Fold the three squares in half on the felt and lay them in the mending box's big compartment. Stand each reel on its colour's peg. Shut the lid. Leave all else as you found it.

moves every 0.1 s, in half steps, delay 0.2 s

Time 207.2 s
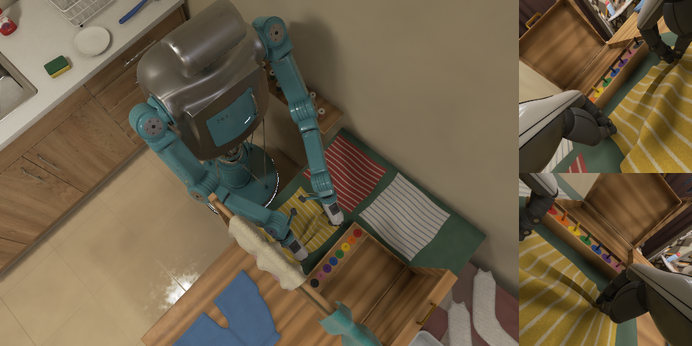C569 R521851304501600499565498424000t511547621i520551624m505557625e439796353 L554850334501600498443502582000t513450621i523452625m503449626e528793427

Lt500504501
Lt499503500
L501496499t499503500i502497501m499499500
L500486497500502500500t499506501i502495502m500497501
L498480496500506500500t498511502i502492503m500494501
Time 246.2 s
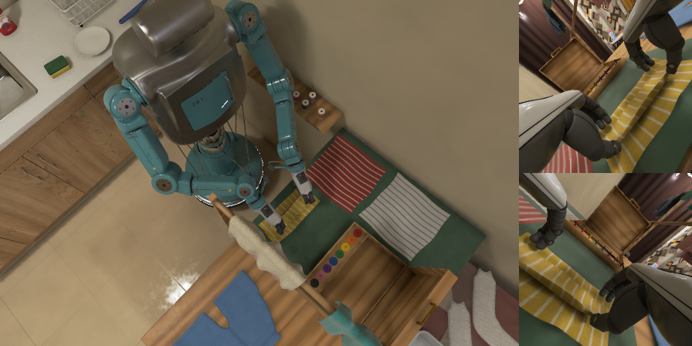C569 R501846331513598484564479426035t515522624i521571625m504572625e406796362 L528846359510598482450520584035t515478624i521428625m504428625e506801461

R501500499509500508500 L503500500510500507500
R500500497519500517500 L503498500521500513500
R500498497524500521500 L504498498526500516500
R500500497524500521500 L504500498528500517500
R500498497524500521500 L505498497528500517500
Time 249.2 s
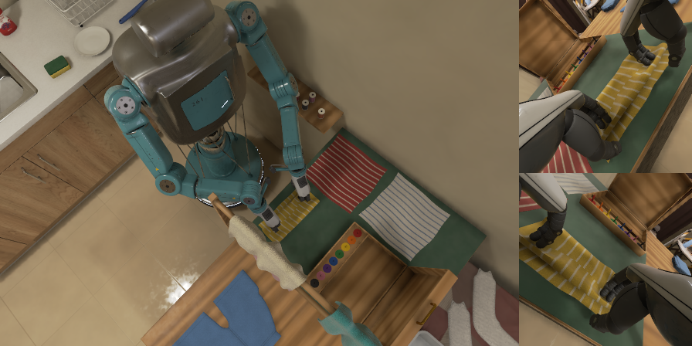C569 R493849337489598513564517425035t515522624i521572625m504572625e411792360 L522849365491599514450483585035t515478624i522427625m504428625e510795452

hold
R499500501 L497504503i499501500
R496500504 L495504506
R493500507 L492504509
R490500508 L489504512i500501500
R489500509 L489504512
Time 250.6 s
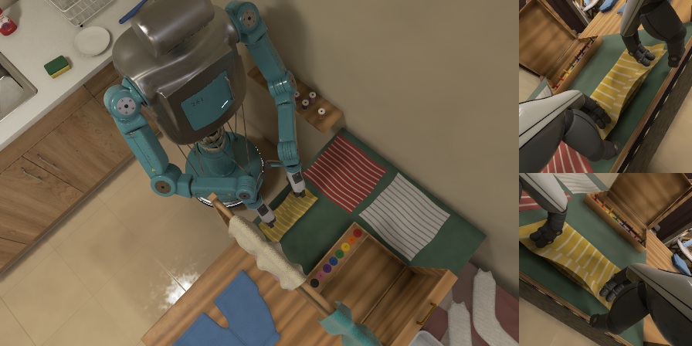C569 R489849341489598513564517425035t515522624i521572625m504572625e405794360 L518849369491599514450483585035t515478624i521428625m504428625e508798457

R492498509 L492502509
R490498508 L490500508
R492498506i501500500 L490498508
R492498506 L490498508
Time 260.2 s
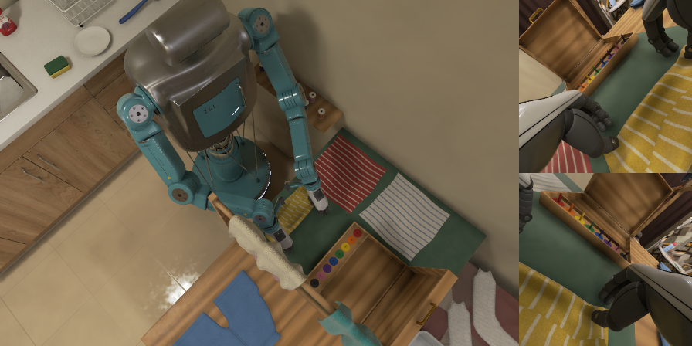C569 R507851314498600502559503420022t515528625i521565625m505565625e423791351 L540851349499600502438498579021t515471624i521436625m504435625e517795440

Lt501500500
Lt500499500
R499504499t500502500m500499500 L500496500i500496501
R497504500t500507498i500497499m500498499 L499486501
Rt501511497i500495499m500497499 L499480501t500501500i500499500m500499500
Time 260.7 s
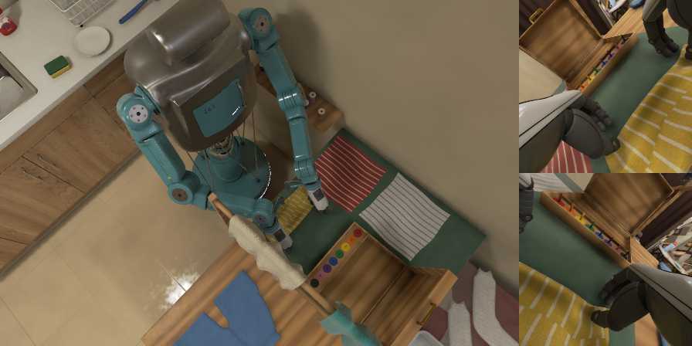C569 R507851315498600502559503420022t515528625i521565625m505565625e423791351 L540850349499600502438498578023t515472624i521433626m504435625e517795440

R499504501t501515496i499492498m500496499 L497482503t500501500i500502499
R499504501t501510498i499495499 L495488506t500502500i500501499m500498500
Rt501507498i500495499m500497499 L488494511t500501500
R497502503t500505498i500496499m500497499 L481500512t500502500i500499500m500498500
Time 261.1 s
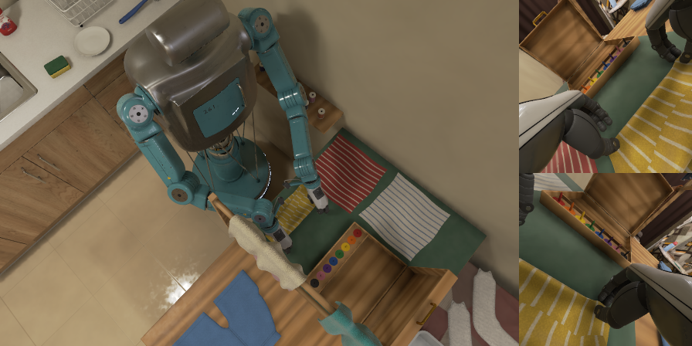C569 R507851315498600502559503420003t516542621i520558623m505560624e423791351 L539846350499600502438498578025t515473624i521433625m504433625e518795441

Rt500505498i500496499m500497499 L477500514i500499500
R499502501i500496499 L478500515t500502500i500498500m500498500
Ri500496499m500498500 L482500511
R497504500t501504499i500495499 L488502508
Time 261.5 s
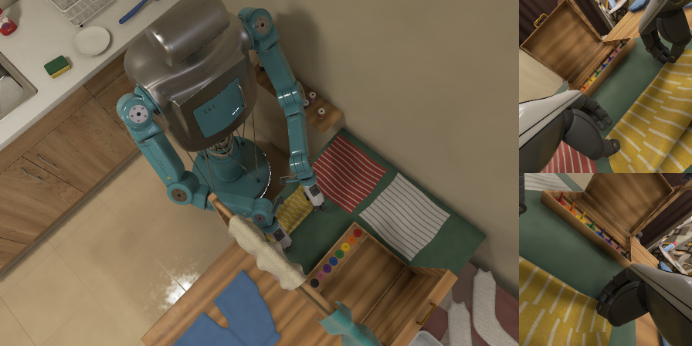C569 R507851315498600502559503420000t516544620i521558624m505558623e422791351 L535846353499600502438498578028t515475624i521432625m504431625e517798444

Rm500498500 L495506503
R499504501501500501500t501504499 L500508500
Rt501505499i499494498m500498500 L500512500
L500516500
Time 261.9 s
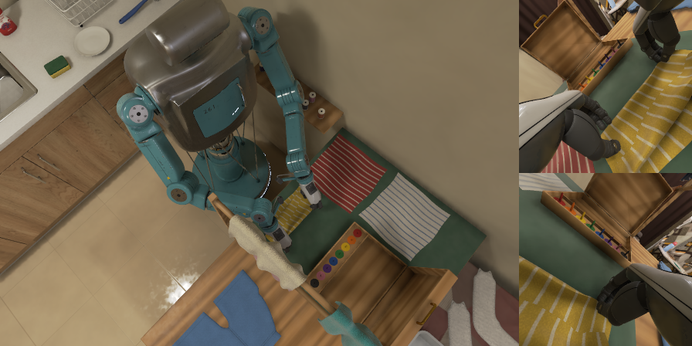C569 R506851315499600502559503420000t516545621i521557624m505556623e422791351 L533847354499600502438498578030t515476624i521431625m504430625e516798445

Rm500498500 L500520500
Rt501505498i500493498 L500516500
Rm500498500 L500508500
hold
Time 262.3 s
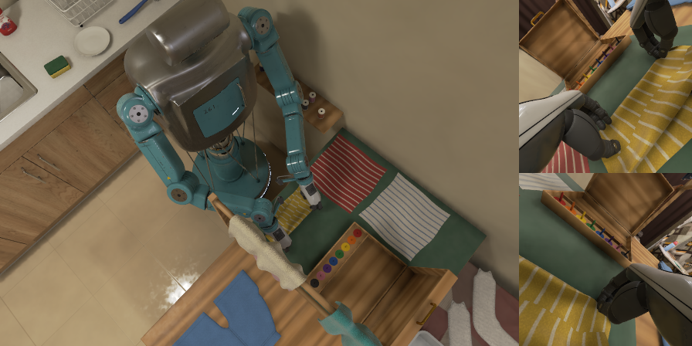C569 R506851315498600503559503420000t516546621i521555624m505555623e422791351 L533850354499600502438498578030t515476624i521431625m504431625e515799445

Rt501505498
hold
L500506500t501497499
L500506500501500501500t501492499i500503500m500502500
Lt501487497i500507499m500503499
L500508500t501486497i500508498m500504499
Lt501489497i500508498m500504499
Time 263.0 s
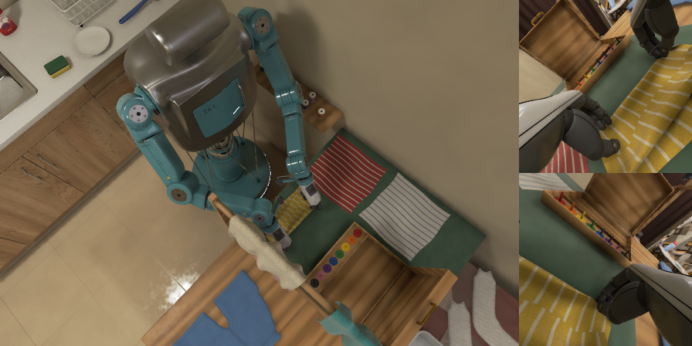C569 R506851315498600503559503420000t515546621i521555624m505554623e422791351 L534850353499600501438498578024t515471624i521432625m504432625e515799445

L499506501503500503500i500506498m500504499
Lt500496499i500505499m500503500
Lm500503500
L501504501t499510504i500494503m500498502
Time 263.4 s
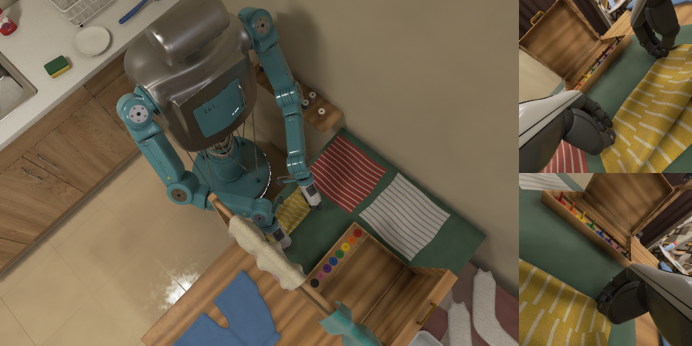C569 R506851315498600503559503420000t515546621i521555624m505554623e422791351 L534851353498600502438497578005t517458620i521441623m504437623e515798445

Lt499511504m500497502
Lt499504502i500497501m500499501
R500504500 Lt500492498i500502500m500502500
Lt501486495i500505498m500504499
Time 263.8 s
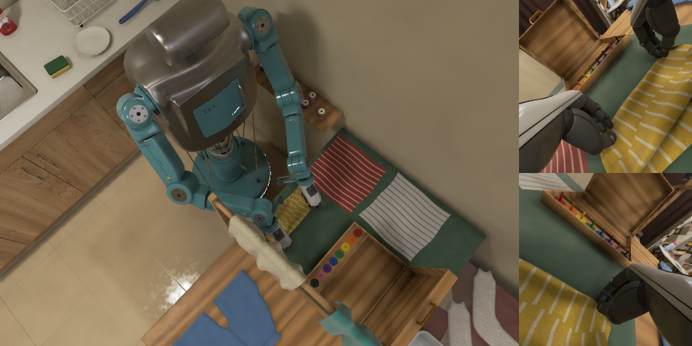C569 R506851315498600503559503420000t515546621i521555624m505554624e422791351 L534851353498600502438497578012t515466624i521440624m504437624e515798445

Lt501488496
L500506500i500504499
Lt500500501i500501500
Lt499510504i500497502m500501502
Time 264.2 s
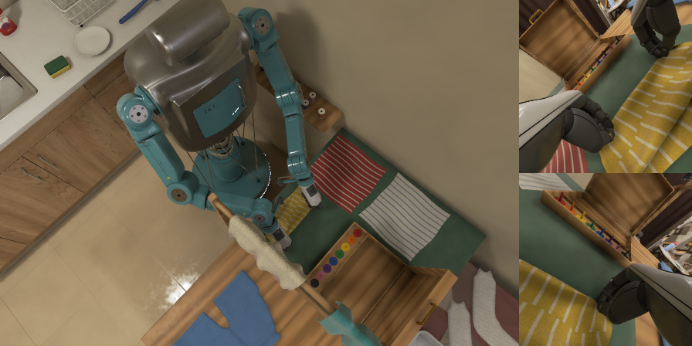C569 R506851315498600503559503420000t515546621i521555624m505554623e422791351 L534851353498600502438497578000t516454620i521443623m504440623e515798444

Li500498503
Lm500501502
Ri499495498 Lt500497500i500498501m500499501
Lt501489497i500502499m500502499
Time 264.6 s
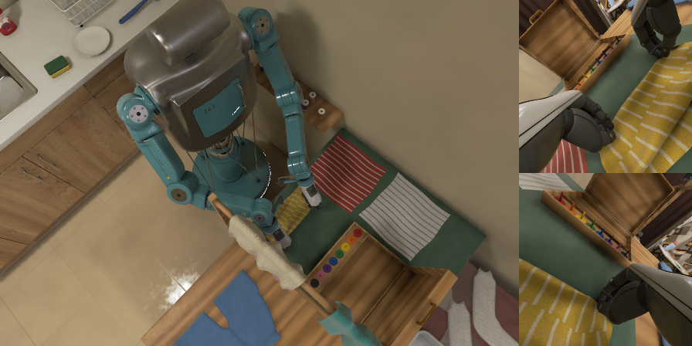C569 R506851315498600503559503420000t515546621i521555624m505554623e422791351 L534850353498600502438497578005t515463624i521444625m504442625e515798444

Lt501488497
Li500502499
Lt501493498i500503499m500502500
Lt501492497i500505498m500503499
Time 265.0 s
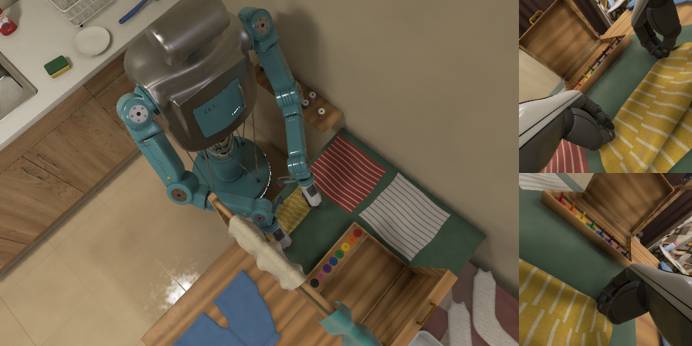C569 R506851315498600503559503420000t515546621i520555624m505554623e422791351 L534851353498600502438497578000t515454622i521445624m504444624e515798444

Lt501492497i500506498
Lt502492497m500502499
L499506501t500505503i500498502m500499502
Lt500502503i500501502m500502502
Li500502501
Lt500496500i500504500m500504500
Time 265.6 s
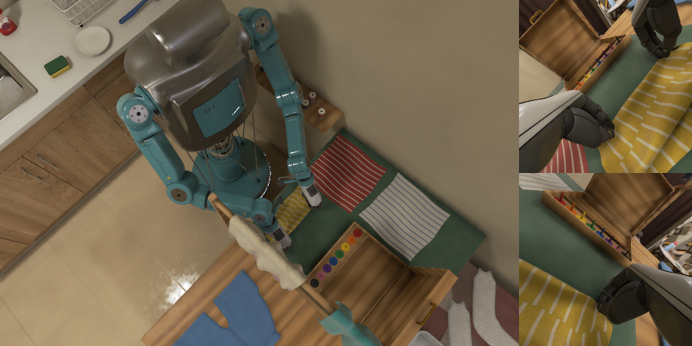C569 R506851315498600503559503420000t515546621i520555624m505554623e422791351 L534850353498600502438497578000t515457624i521445625m504445625e515798444

Li500505500m500505500
Li500505499m500505500
Li500506499m500505500
Lt501490497m500502499
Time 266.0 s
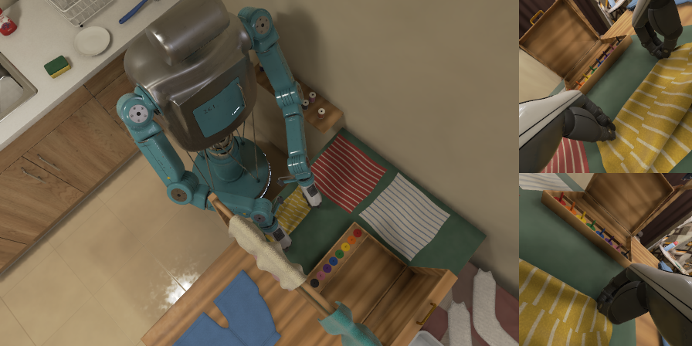C569 R506851315498600503559503420000t515546621i520555624m505554623e422791351 L534850353498600502438497578000t514457626i521448626m504450626e515798444

Lt502484495i499509497m500503498
Lt503479492i498512495m501505497
hold
hold
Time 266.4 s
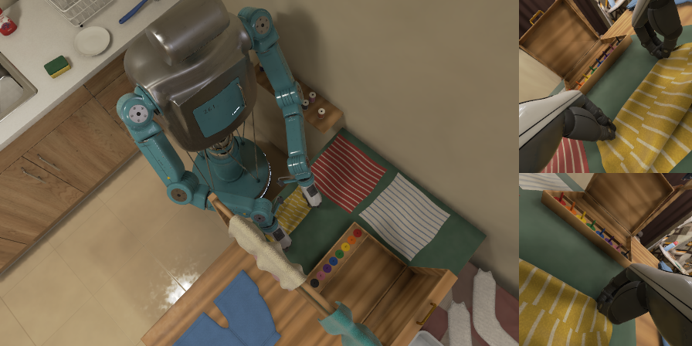C569 R506851315498600503559503420000t515546621i520555624m505554623e422791351 L534850353498600502438497578000t514455625i522448626m504451625e515798444

R500496500 L500502503m500505497
R500490500499500499500 L503494503501500499500
R501482499497500497500 L506486500499500499500
R500478500497500497500 L507478498497500497500
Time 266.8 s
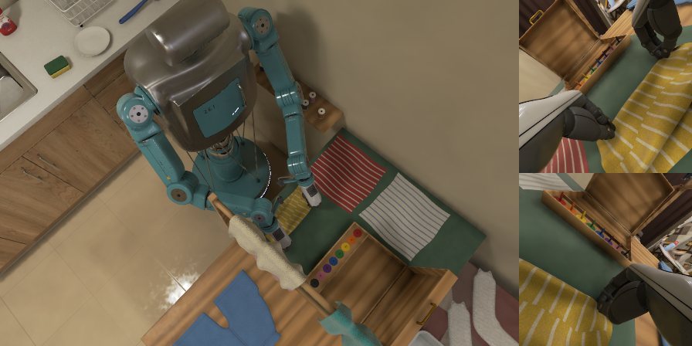C569 R506850315499600502559503420000t515546621i520555624m505554624e422792351 L534850353498600502438497578000t514454625i521448626m504451625e515798444

R500474500 L508476497497500497500
R501474501497500497500t500492504i501503502m500501502 L508474497497500497500
R501472501494500497500t500495504i501500502m500498502 L508472494496500496500e513494501
R501470501493500496500t500497503i501499501 L511470494494500495500t501503500i500502499m500499500
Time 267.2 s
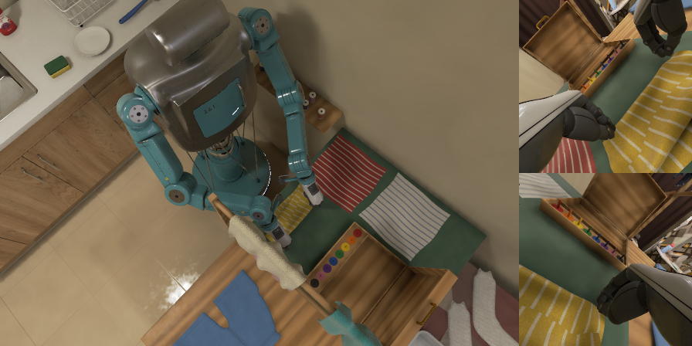C569 R507844315501600500560499420000t515543623i521556625m505554625e420792350 L536844352500600500438501578000t514454625i521448626m504451625e517798445

R501466501494500495500t500502501i500495500m500496500 L514466491494500495500
R501468501494500495500t500502499i500497499m500499499 L514466491494500495500
R501480501t501508497i499495498m500497498 L508480494t501498499i500504499
Rt502514495i499492497m500495498 L504494498t501496499
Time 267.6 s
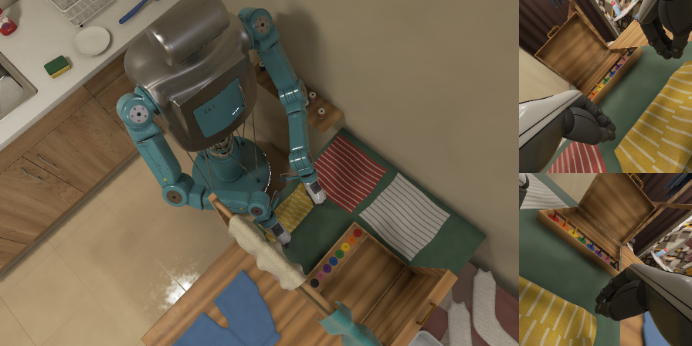C569 R507838316504600495559493420000t515542624i521553625m505551625e418792349 L539837350504600495438506578000t514458625i521448626m504450625e519797445

L501500499m500501500
Rt501503499i500498499m500499500 Lt501497499
Ri500498499 Lt501498499i500502499
R500500500t500502499i500499499 L500500500
hold
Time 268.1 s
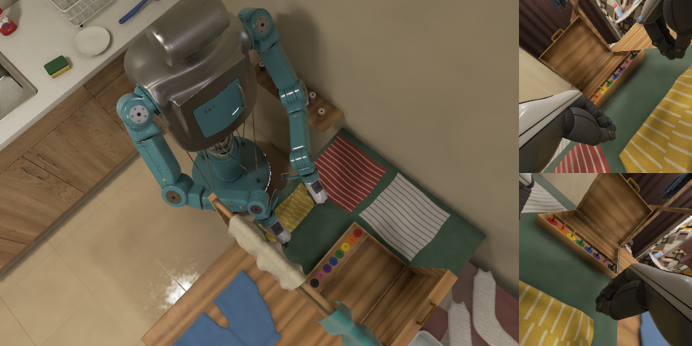C569 R507837316504600495559493420000t515543624i521553625m504550625e418792349 L539837350504600495438506578000t514457625i522448626m504450625e519796445

Li499503499
Ri500498500 Lt500497499
hold
Ri499497499
hold
Li500502499
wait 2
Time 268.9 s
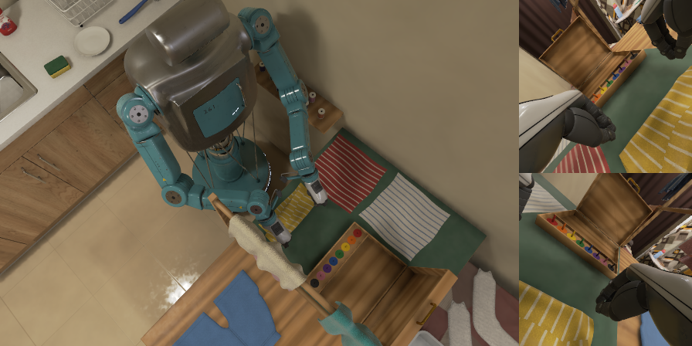C569 R507837316504600495559493420000t515543624i521553625m504550625e418792349 L539837350504600495438506578000t514457624i522448626m504451625e519796445

hold
Li500503499
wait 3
R499502501 L496502502
R497502503501500501500t501502500i500499500m500501500 L490504505501500501500t501499499i500501500m500499500
R497504503503498503500t500496500i500503500m500505500 L489504506503500503500t500505499i500495500m500494500
R499504501i500502500 L490504505t500504500i500497500m500496500
R499506501501498501500t500490500i500507500m500509500 L492506503501500501500t500509500i500491500m500492500
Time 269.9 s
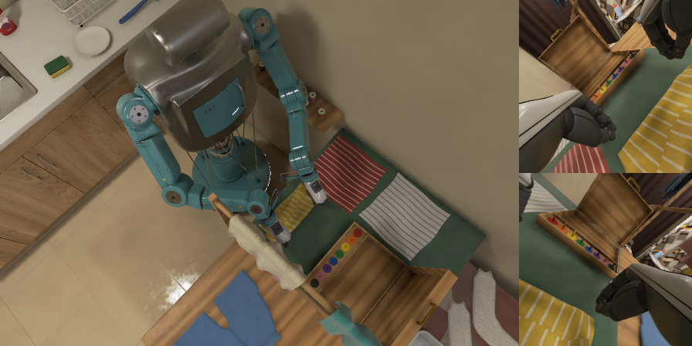C569 R507838316503600496560495420000t515542624i521554625m504552625e418792349 L538838351503600496438505578000t515458624i522448626m504449625e519797445

R497508503503498503500t500496500i500502500m500503500 L492508503503500503500t500504500i499496500m500496500
R497508503t500492500i500506500m500507500 L492508503t500508500i499493500m500492500
R499508501501500501500t500497500i500503500m500503500 L493508505501500501500t500503500i499498500m500497500
R499510501501500501500t500492500i500508500m500508500 L495510503501500501500t501507501i500494500m500492501
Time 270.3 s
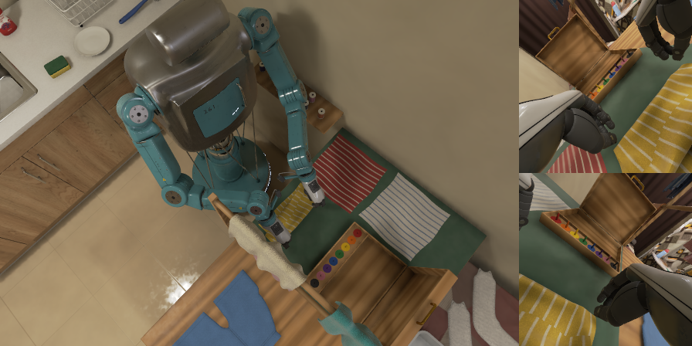C569 R506839317502600497561497421008t515536624i521558625m504558625e418792349 L536839352502600498438503578008t514465624i522441626m504443625e518797445

R500510503503498503500t500497500i500503500m500503500 L496510502503500503500t501502501i500498500m500497501
R500510503t501493500i500507500m500507500 L496510502503500503500t501507500i500493500m500493500
R499508501501498501500t501497500i500503500m500502500 L496510502t500501500i500498500m500499500
R497510500501498501500t500493500i500507500m500506500 L496512502501500501500t500506500i500494500m500494500
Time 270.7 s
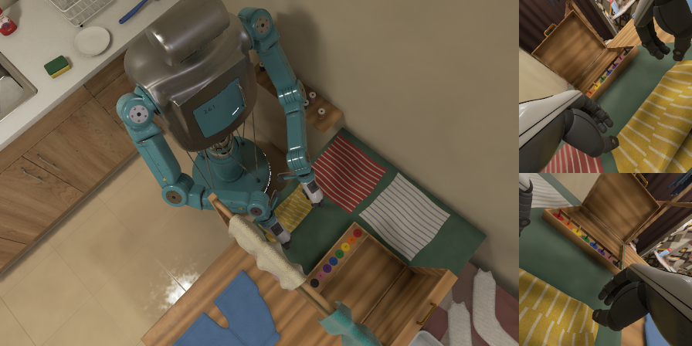C569 R506841317501600499562499421022t515529624i521565625m504565625e418792350 L535841352501600499438501578021t515471625i521436626m504435626e517798445

R499512499503500503500 L499512501503500503500t500510500i500490500m500490500
R501512499501500501500m500504500 L500512500t500511500i500490500m500489500
R503512500 L501514499
R499516501 L500516500t500503500
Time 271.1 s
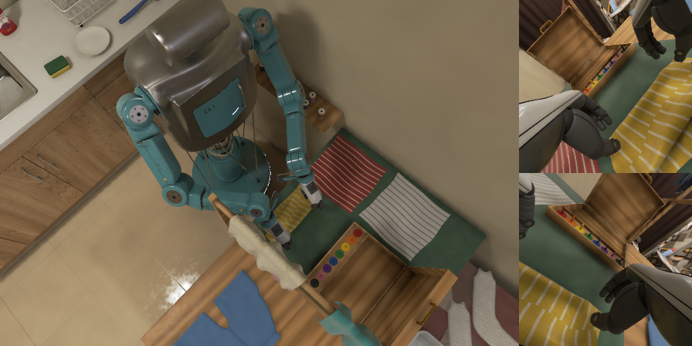C569 R506844317499600500562501422034t515523624i521572625m504571625e419792350 L534844352499600501438499578040t515480625i521425626m504425626e517798445

R499518501 L500518500
R500518500 L500518500
R501516499 L500516500
R500514500 L500512500
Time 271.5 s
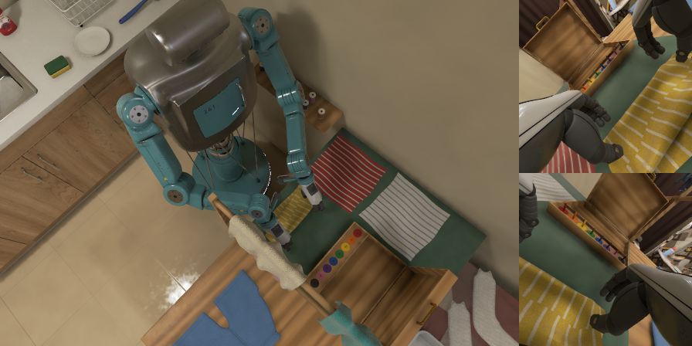C569 R506847317499600500562501422035t515522624i521572625m504572625e419793351 L534847353499600501438499578046t515484625i521423626m504422626e516798445

R500512500 L500512500
R500510500 L500510500
R500510500 L500508500
hold
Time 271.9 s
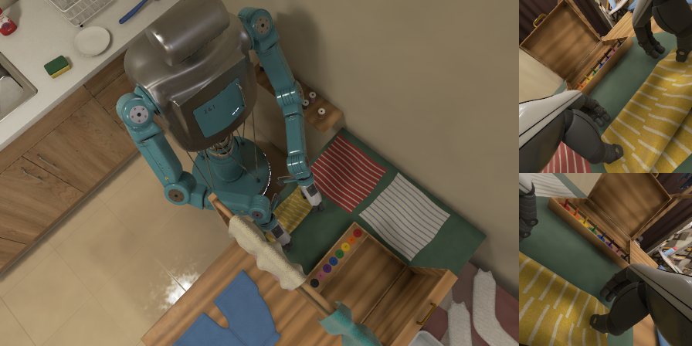C569 R506850317499600500562501422035t515522624i521572625m504572625e419793352 L534850353499600501438499578046t515484625i521423626m504422626e515798445

L500502500
Lm501500500
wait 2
Li500499500
hold
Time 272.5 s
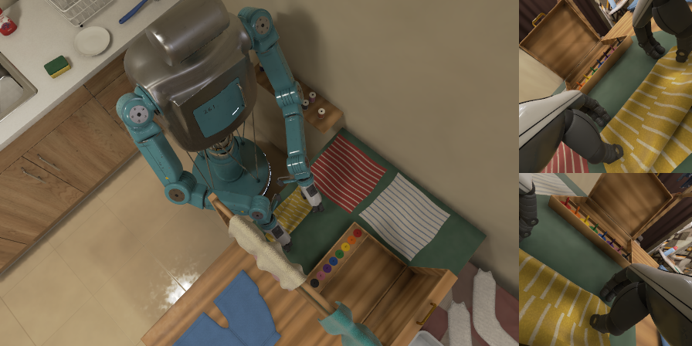C569 R506851317499600500562501422035t515522624i521572625m504572625e420793352 L534850353499600501438499578045t515483625i521423626m505423625e515798445

hold
Lm500501499
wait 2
Rt501501500 Lt500497500i500502500
R501500499t501506500i500497500m500498500 Lt501493499i500505499m500501500
Rt501500500i501500500m499500500 Lt501488498i500508499m500503500
Rt500504500i500497500m500498500 L501500499t501489498i500507499m500504500
Rt500500501i500499500 L501500499t501487498i500508499m500506500
Rt500502500m500499500 L501500499t500490498i500508499m500506499
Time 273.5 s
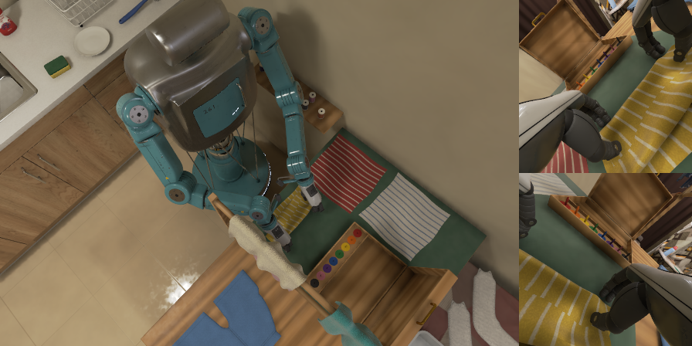C569 R506851317499600500562501422030t515525624i521570625m504571625e420793352 L534851352499600501438499578028t516472623i521430625m505427625e515798445

Rt500507498i500496499m500497499 Lt500492498i500507499m500505499
R500500500501500501500t500502500i500497500m500496500 L501500499t499509502i500496501m500501501
Rt500503500i500499500m500499500
Rt500498501i500501501m500500501 Lt499509503i500496502m500500501
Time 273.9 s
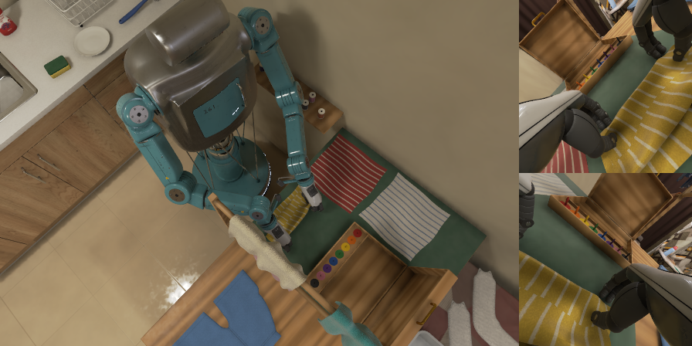C569 R506851317499600501562501422023t515529623i521567625m504568625e420793352 L535851352499600501438499578016t516465622i521436624m505432624e515798444

Rt499500500i500500501 Li500499501
Rt500505499i500496500m500497500 L501500499t500497500i500501500
Rt500501500i500498500m500498500 Lt501490498i500505499m500504499
Rt500502500i500497500 Lt501485497i500508498m500505499
Rt501507498i500494498m500497499 Lt501486496i500509497m500505498
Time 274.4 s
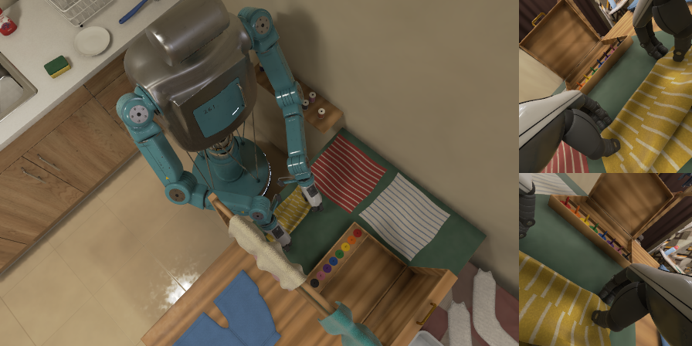C569 R506851317499600501562501422019t515531624i521565625m504566625e420793352 L535850352499600501438499578023t515471624i521433625m505432625e515798444

Rt501513496i500490497m500495498 L501500499501500501500t501490497i499507498m500504499
Rt501513496i500491497m500495498 Lt500494498m500504499
R501500499
Rm500498500 Li500502500
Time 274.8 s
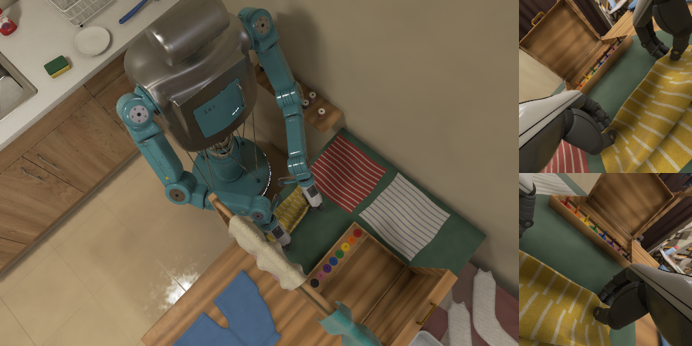C569 R506851317499600501562501422006t516539621i521558623m504562624e420793352 L535850352499600501438498578003t517458620i521442623m505438623e516798443

Rt500504499i500497499 Lt500500501i500501500
Rm500498500 Lt500502501i501500500m500500501
Rt500503500i500497500 Lt499504502i500499501
Rt500501500i499498500m500499500 Lt499505502i500498501
Rt500499501i500499500 Lt499505502i500498501m500499501
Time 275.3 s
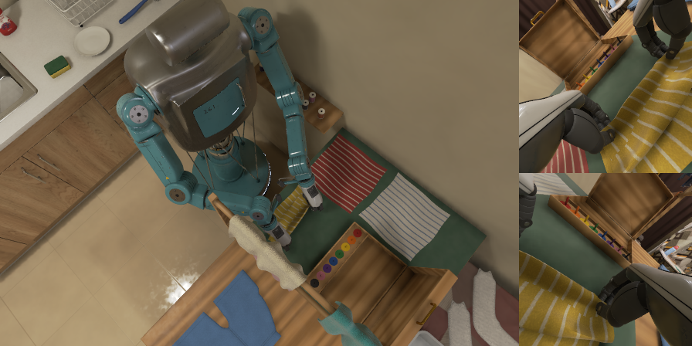C569 R506850317499600501562501422001t516543621i521557623m504560624e420793352 L535850352499600502438498578002t516458621i521442623m505440624e516798443

Rt500497501
Rt500496502i500501501m500501501 Lt500503501i500499501
Rt499496502i500502501 Li500499501
Rt499496501
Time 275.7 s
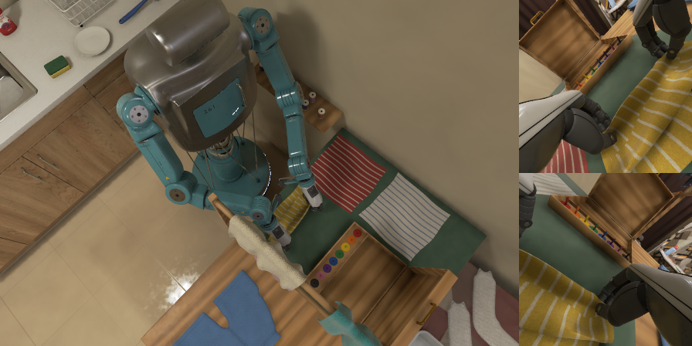C569 R506850317499600501562501422003t516540622i521557624m504560624e420793352 L535851352499600502438498578009t515463623i521440625m505439625e516798444

hold
Rt500499500m500499500 Lt500501500
Rt500499500 Lt500502500
Ri500501500m500501500 Lt500501500
Rt500504499i500498500m500499500 Lt500496499i500503499m500501500
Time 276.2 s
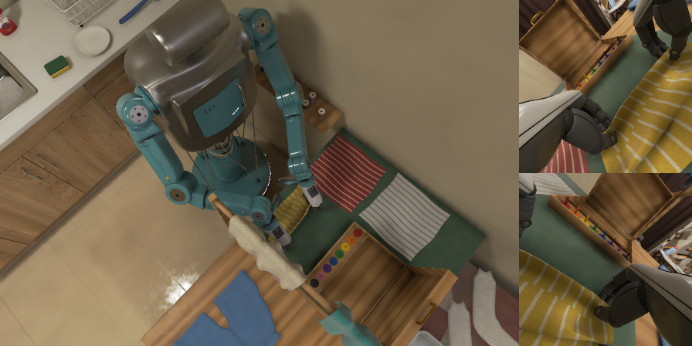C569 R506851317499600501562501422008t515536623i521558625m504560625e420793352 L535850352499600502438498578011t515465624i521440625m505439625e516798444

Rt501510497i500494498m500497499 Lt501491497i500506498m500502499
Rt501513496i499492497m500496498 Lt501486496i500508497m500504499
Rm500496499 Li500506498m500503499
hold
Rt501508497i500494498 Lt501492497i500506498m500503499
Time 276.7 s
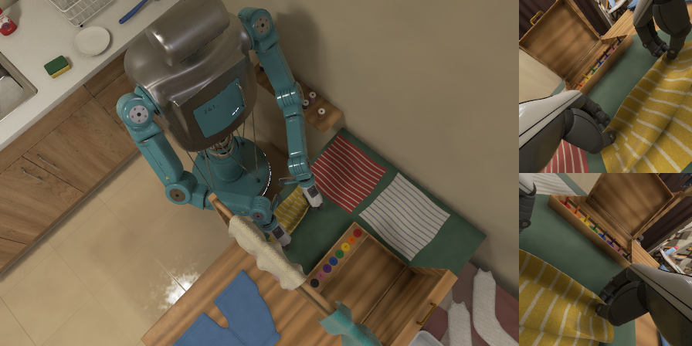C569 R506851317499600501562501422000t515542622i521556624m504558624e420793352 L535851352499600502438498578001t516458622i521444624m505441624e516798444

Rt501509497
Ri500493498
Li499507498
Rm500496499 Lm500503499
Rt501510496
Lt501491497
Ri500492497m501496498
hold
R500496500 L501498501m500503499
R500488500 L501490501499500499500i500508498
R501482501499500499500 L503482500497500497500
